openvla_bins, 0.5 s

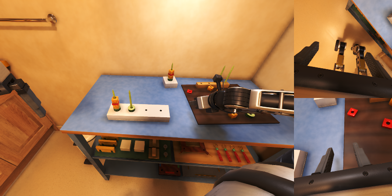R 240 21 551, -15 9 99, 98 -14 16, 47. L -310 50 254, 0 76 65, 90 -29 34, 110. Camera 1257, 0 -76 -65

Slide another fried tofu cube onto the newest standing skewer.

216 145 100 109 120 115 109 128 128 128 128 128 128 255
